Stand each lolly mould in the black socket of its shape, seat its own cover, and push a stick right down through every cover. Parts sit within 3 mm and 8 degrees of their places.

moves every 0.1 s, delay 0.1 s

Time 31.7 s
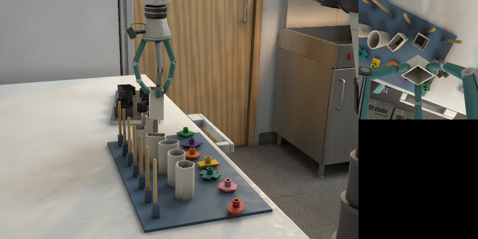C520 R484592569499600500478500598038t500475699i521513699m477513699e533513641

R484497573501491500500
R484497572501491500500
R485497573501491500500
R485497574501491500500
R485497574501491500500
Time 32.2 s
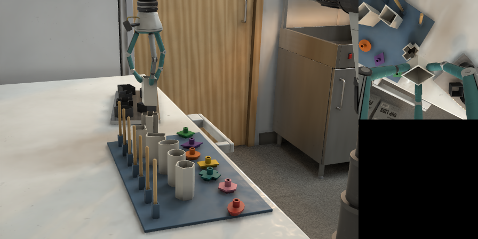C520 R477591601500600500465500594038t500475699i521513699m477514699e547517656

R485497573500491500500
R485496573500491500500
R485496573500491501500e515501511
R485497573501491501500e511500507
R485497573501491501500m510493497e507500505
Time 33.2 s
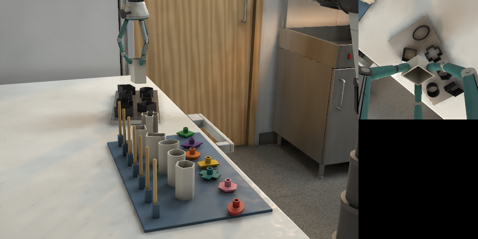C520 R463591659501600499446501584038t500475699i521513699m477513699e553518661

R490509550
R494511535
R498509518
R500504508
hold
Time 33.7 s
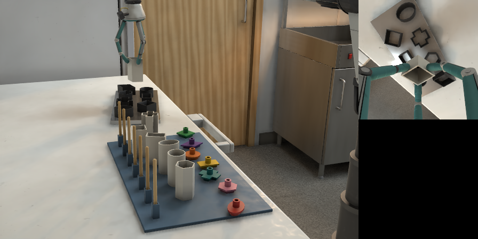C520 R460594673500600500444500583038t500475699i521513699m477513699e550519659

hold
hold
hold
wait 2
R503498498i493496499m511495497
R503497497
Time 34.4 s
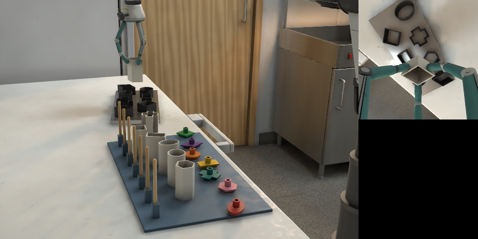C520 R460595674500600500444500583038t500475699i521513699m477513699e550519659

hold
hold
hold
hold
B500497500
B500487500
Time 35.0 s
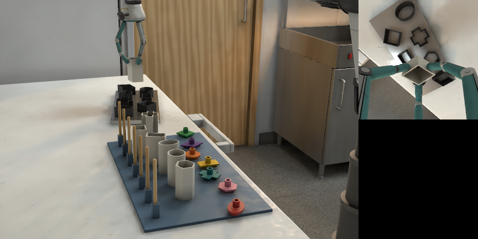C520 R460595673500600500444500583039t500475699i522513700m478514699e550519659

Ri491497498m510493497 B500474500
B500462500
B500454500
R500503505 B500451500
B500454500
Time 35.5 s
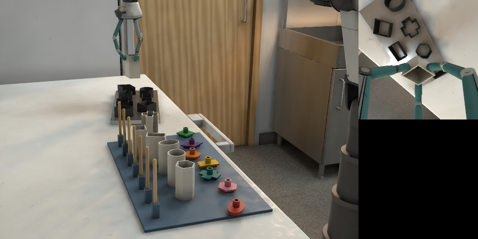C520 R454594689500600501444499583039t500475699i522513700m477513699e542519677

B500462500
B500473500
B500486500
hold
hold
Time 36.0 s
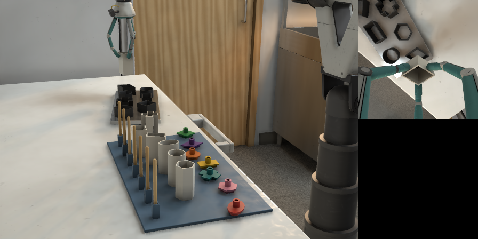C520 R448596706500600500444500583039t500475699i522513700m477513699e539519690

hold
hold
hold
hold
hold
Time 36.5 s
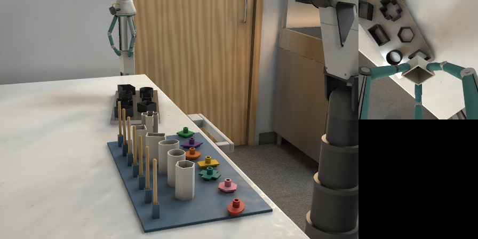C520 R449594703500600501444499583039t500475699i522513700m477513699e539519689

hold
hold
hold
R502503498
R502508498500500501500
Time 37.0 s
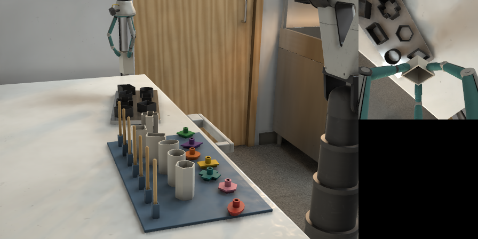C520 R449595704500600500444500583039t500475699i522513700m477513699e539519689

R502513498
R502514498501500502500
R502515498
R502515498
R502515498500499501500
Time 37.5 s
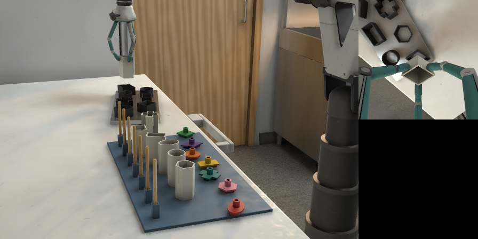C520 R448600703498600501444498583039t500475699i522513700m477513699e539520690

R502515498
R502515499
R502516499500500501500
R502520499
R502523498
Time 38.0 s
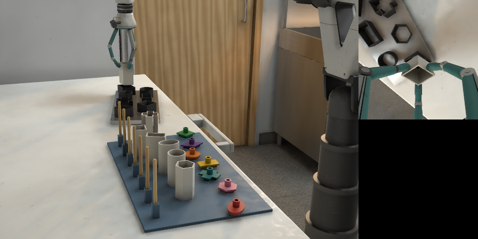C520 R448607703498600501443498582039t500475699i522513700m477513699e539523690

R503523499
R502520499
R502513499
hold
hold
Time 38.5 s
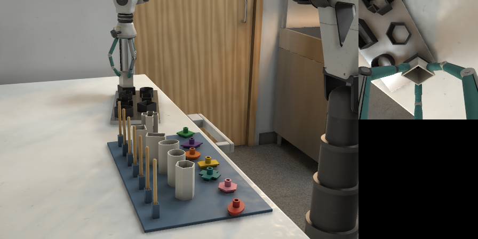C520 R448615703497600501444498583039t500475699i522513700m477513699e538525689

hold
hold
hold
R502499499
R502500500t500505499i491497497m510494497
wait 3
R502499499
R502498499t500504499i493498498m507495498
Rt500501500i498499500m502498500
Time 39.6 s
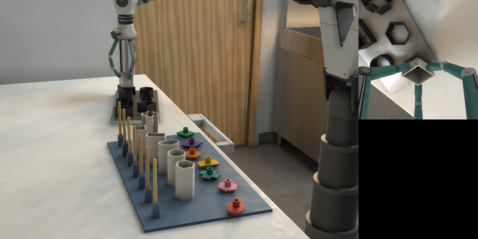C520 R448616703497600501444498583038t500475699i521513699m477513699e538525689

Rt500499500i501500500m500501500
Rt500499500i501501500m499501500
Rt500498500i502501500m499501500
Rt500498500i502501500m498501500
Rt500495500i505503500m496502500
Rt500495500
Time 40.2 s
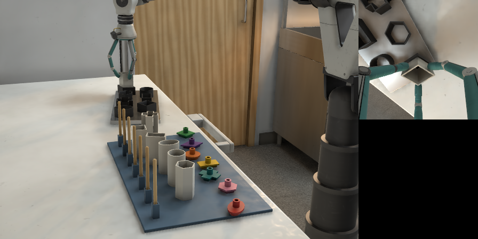C520 R448616704497600501444498583047t500470699i525515699m474515700e538525689

hold
Ri502500500
R503496499i501500500
R503488499
R503479497
R505471489
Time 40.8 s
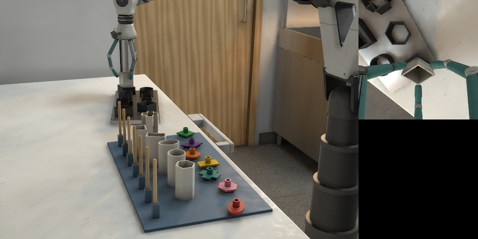C520 R448615704497600501444497583053t500467699i529516699m472517700e538525689

R508468478t500499500i501501500m499501500
R512472461500499500500
R516478447
R519486436500498499500m499500500
R520491431500497499500
